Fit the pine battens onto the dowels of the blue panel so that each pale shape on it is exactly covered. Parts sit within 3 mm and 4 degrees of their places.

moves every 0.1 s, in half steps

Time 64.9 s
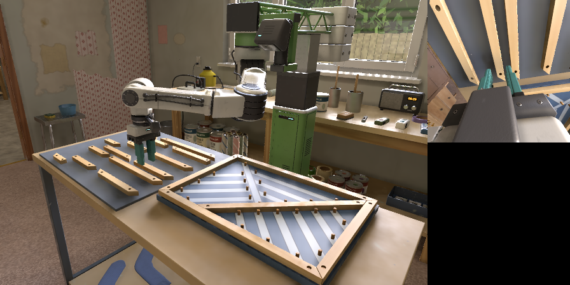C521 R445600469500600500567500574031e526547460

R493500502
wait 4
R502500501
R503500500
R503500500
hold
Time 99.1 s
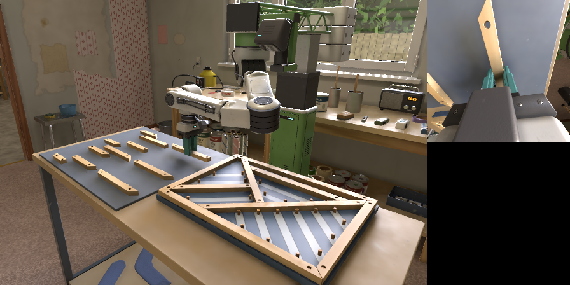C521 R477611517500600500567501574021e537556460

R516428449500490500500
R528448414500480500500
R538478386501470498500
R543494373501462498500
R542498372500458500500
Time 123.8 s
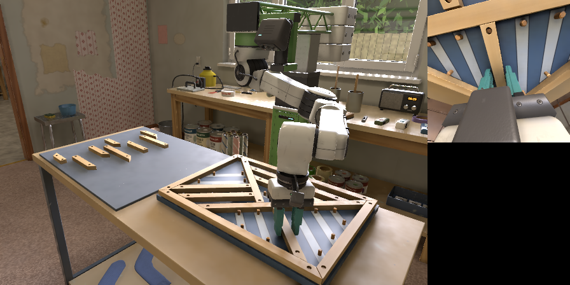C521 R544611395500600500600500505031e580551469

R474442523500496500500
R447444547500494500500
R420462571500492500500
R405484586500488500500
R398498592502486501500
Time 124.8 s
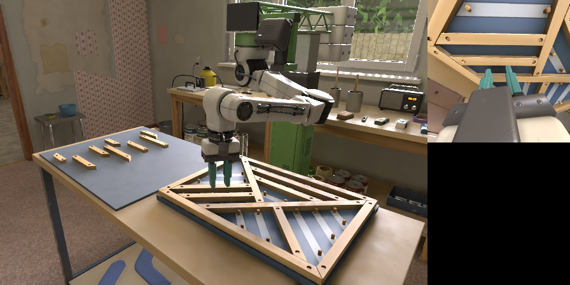C521 R502600433500600499596500527031e576553468

R396500594501480498500e438504475
R396500591501480498500e429496474
R398500592502478501500e419502476
R398498592502478501500e412502478
R398498592500480500500e405478478
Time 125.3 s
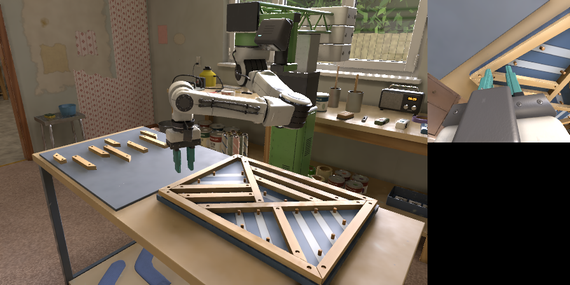C521 R475600457500600500590500544031e556554462

R398500592500480500500e399478483
R399500591502478501500e391494492
R398500592502478501500e383506501
R398498592500480500500e380504509
R398498592499482502500e378502517
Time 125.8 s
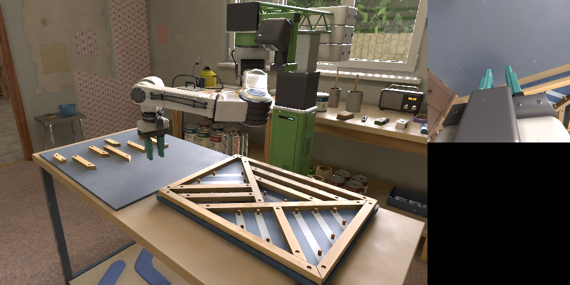C521 R448600482501600500580500560031e526551460

R399500591499482502500e379500526
R399500591502484501500e380500534
R399498591502486501500e380498544
R402498590500486500500e387496551
R412498581499488502500e402494552
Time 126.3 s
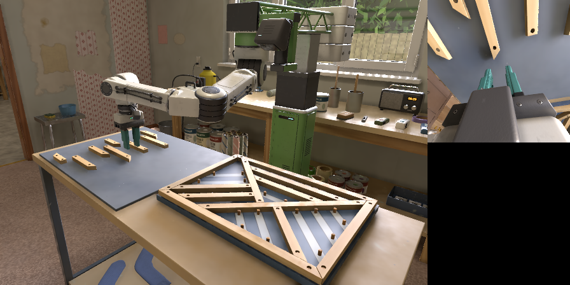C521 R421600506501600500570500571031e495551470

R426500566499492502500e420496548
R447500547e444496537
R464500532502498501500e464496525
R482498516502498501500e482496513
Re493500505
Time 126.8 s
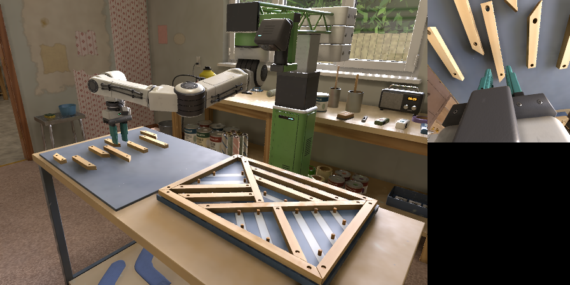C521 R408600517500600500567500574031e481549479

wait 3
R500500500
hold
R501500498
R501500498
hold
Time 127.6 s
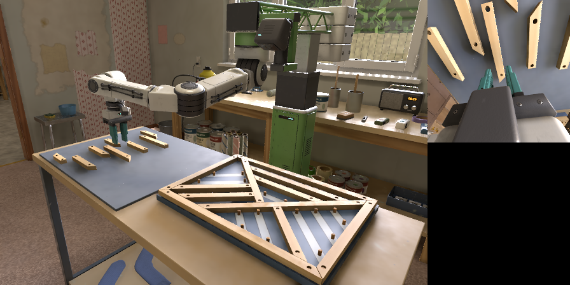C521 R408600517500600500567500574031e481550479

hold
R487512513500500500505
R473526524
R466546532
R469558529
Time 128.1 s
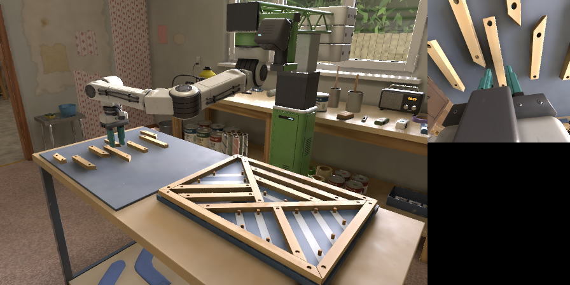C521 R403607522500600500567500574036e476552483

R481558518
R493544505
R500524500
R500508500
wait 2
R500498500500500500464
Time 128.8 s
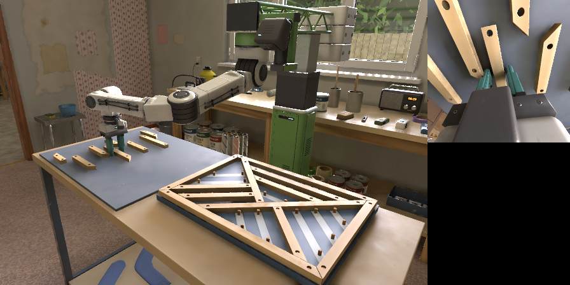C521 R401615523500600500567500574036e475558486

hold
hold
hold
hold
hold
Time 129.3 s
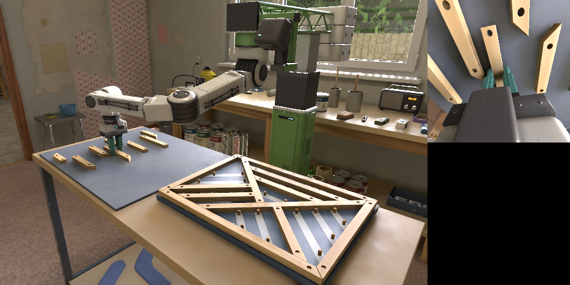C521 R401615523500600500567500574021e475557486

hold
hold
R502478501
R504456498e499472492
R518434484e514462476
R540428466500504500500e534464461
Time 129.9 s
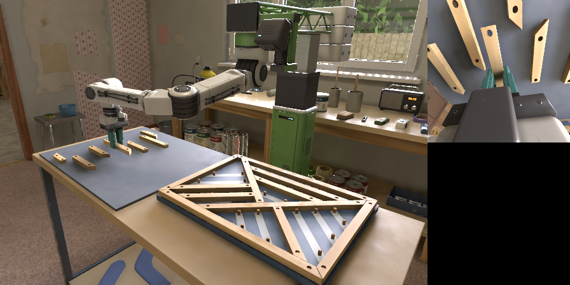C521 R403605521500600500567500574021e476553484

R569446443500508500500e564480443
R593476426500510500500e595494430
R605494415500510500500
R605498415500512497500
R605500415500514497500
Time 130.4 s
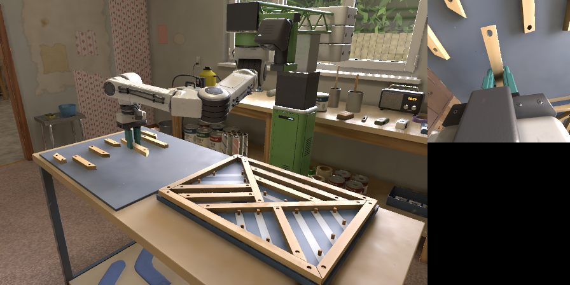C521 R428600501500600500574500567021e500551468

R606500416501516498500e622502457
R606500416500516500500e626498465
R603500416500518500500e625498475
R605500415500518500500e622498485
R605500415500518497500e620500494
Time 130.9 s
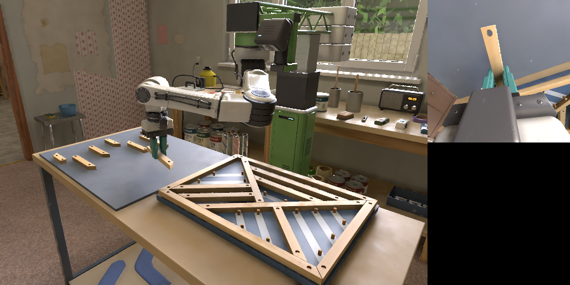C521 R456600479499600500584501554021e533552460

R603500416498518499500e618498503
R603500416500518500500e615494510
R605498415500520500500e610494517
R605498415500520500500e601490522
R603498416498518499500e597492527
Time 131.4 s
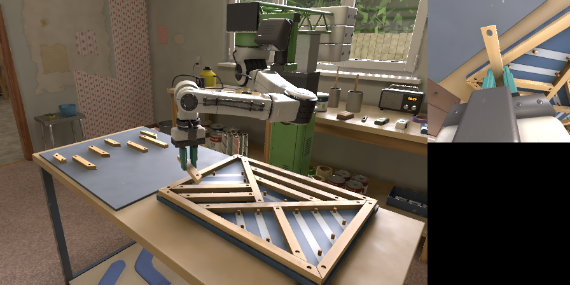C521 R483600456499600500592501539021e563551463

R603500416498518499500e587490529
R605500415500520500500e580490531
R606500416500520500500e570488531
R603498416500518500500
R603498416498516499500e546502526
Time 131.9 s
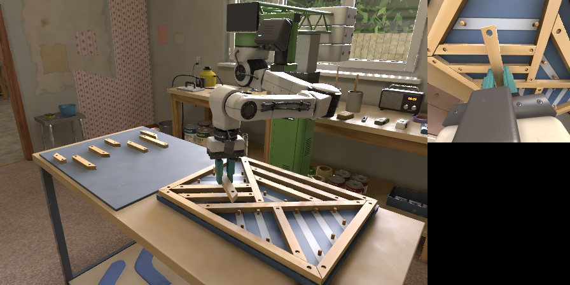C521 R511600434499600500597501523021e583548471

R605498415498516499500
R603500416498516499500
R603500416498516499500
R603500416500514500500
R603500416500512500500
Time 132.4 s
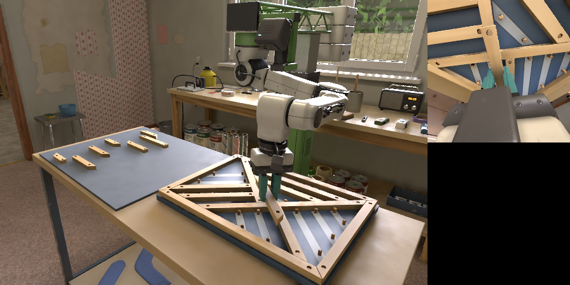C521 R539601412499600501600500510021e590548475

R599502418498510499500e492500494
R586508428
R569518443498504499500
R543526463
R519530482
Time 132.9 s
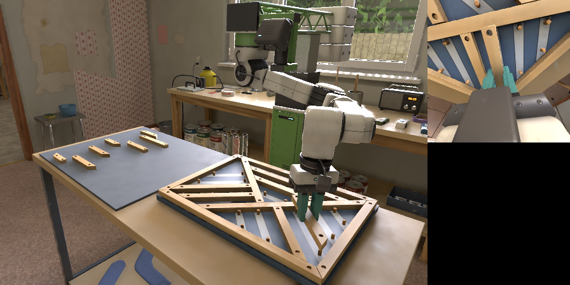C521 R557605397500600501600500506021e587548473

R505520494
hold
hold
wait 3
R497498500
hold
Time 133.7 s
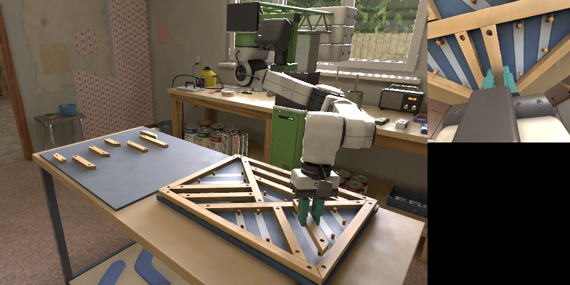C521 R557607396500600500600500506021e587550473

hold
hold
R499500502
R499504502
R500508500
R500508500
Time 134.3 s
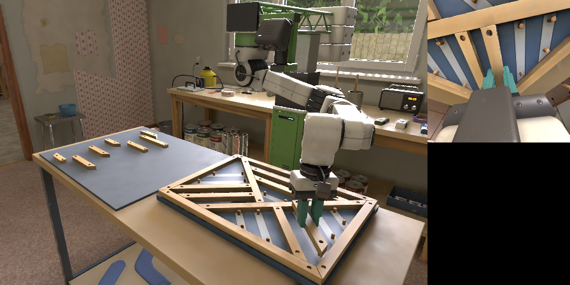C521 R557608396500600500600500506021e587550473

R500510500
R500512500
R500514500
R500516500
R500518500
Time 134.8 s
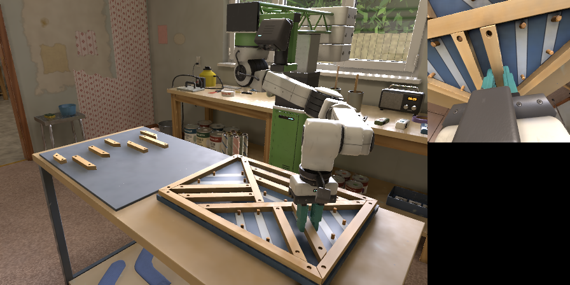C521 R557611396500600501600500506021e586552473

R502514501
hold
hold
R499500502
R499484502
R499474502
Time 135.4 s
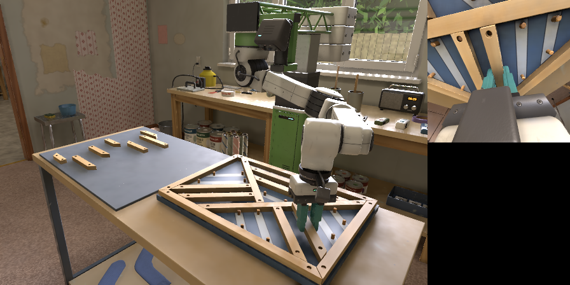C521 R557610396500600500600500506021e587552473

R500474500
R500486500
hold
hold
R500498500
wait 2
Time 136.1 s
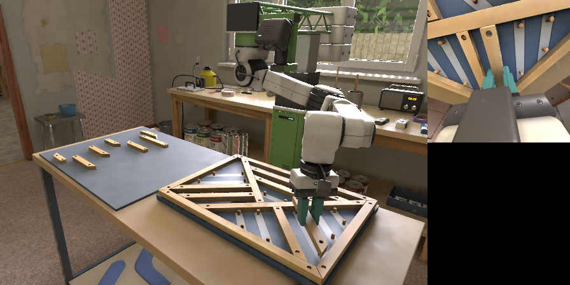C521 R557606396500600500600500506021e587550473

R500500503494500501500
R502500504489500501500e526498516
R502502504
R502504501497500500500
R498510499
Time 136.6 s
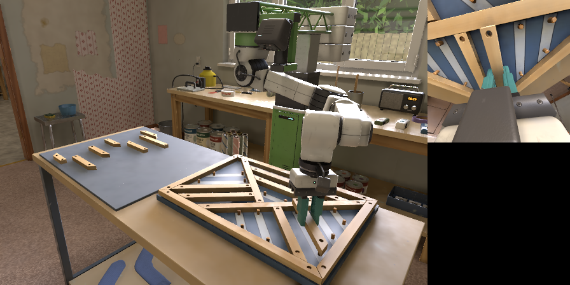C521 R557607397500600495600501506021e590550475

R500510500
R499510502
R500512500
R500514500
R502520501
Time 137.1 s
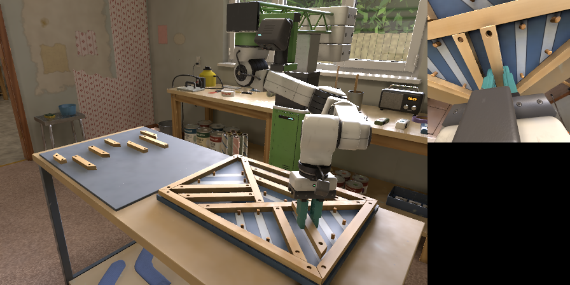C521 R557609397500600495600501506021e590551476

R502524501
R502526501
R502522501
hold
hold
R502500501
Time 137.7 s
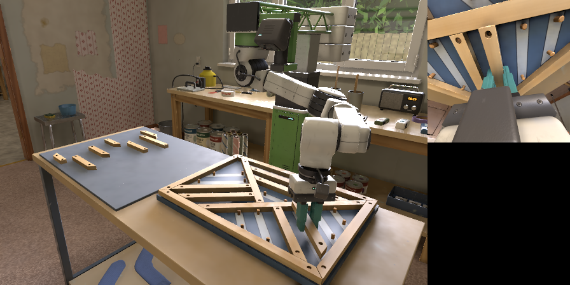C521 R557611396500600495600501506021e590552476

R502484501
R502474501
R499474502
hold
R500494500
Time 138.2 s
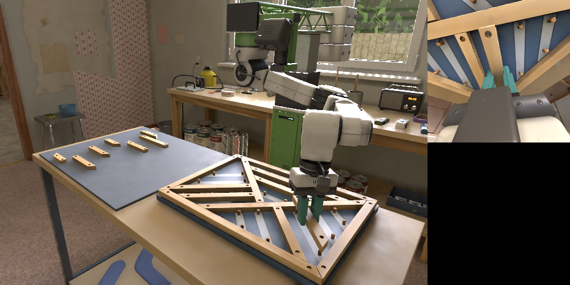C521 R557607397500600495600501506021e590550476

R500498500
hold
R500502500
R500510500
R500520500
R500520500
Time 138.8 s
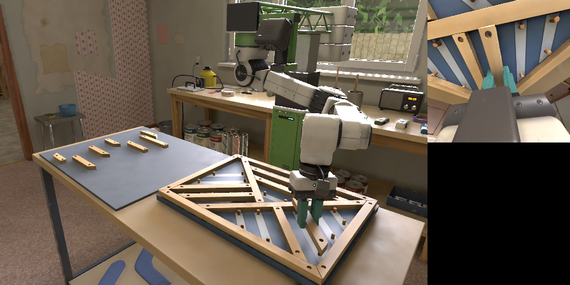C521 R557609397500600495600500506021e590551476

R500514500
hold
hold
hold
R500502497
R500506497
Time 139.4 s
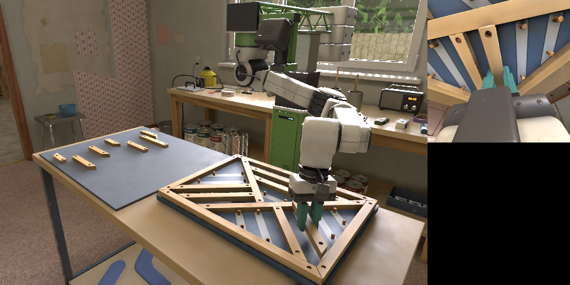C521 R557611396500600495600501506021e589553475

R498506499
R497502500
R496498502
R497498503
hold
R498498506
R499498507
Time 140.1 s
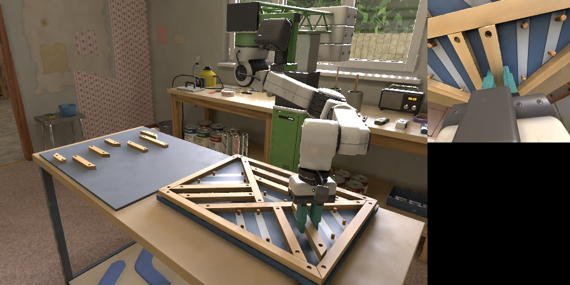C521 R557612396500600495600500506021e589553475

R501498506
R502498507
R503498505
hold
R503498503
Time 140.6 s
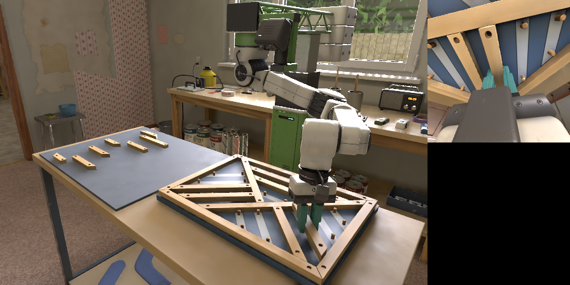C521 R557612396500600494600501505021e589553476

R502498501501500498500
hold
R502500501
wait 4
R499504502
R497508503
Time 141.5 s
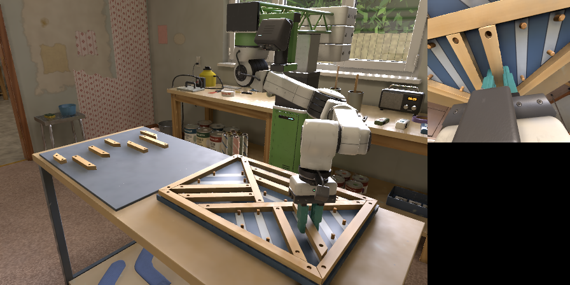C521 R558612396500600495600500505021e589553476

R497508503
R497506503
hold
hold
R500502503502500501510
hold
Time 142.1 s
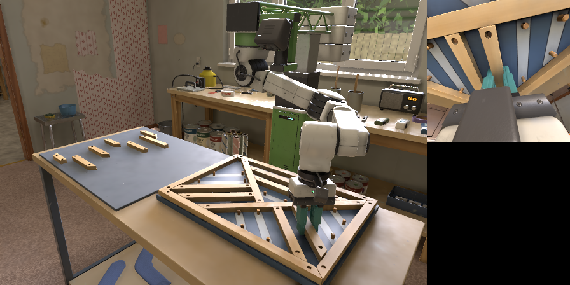C521 R557613396500600494600500505021e589554476

hold
hold
hold
hold
hold
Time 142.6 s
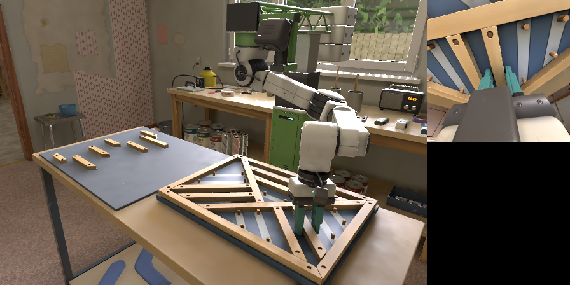C521 R557613397500600495600500505031e589554476

hold
R500482500
R496460505
R480440525500498500500e518470507
R461438551500494500500e529472515
R442458579500492500500e531488519
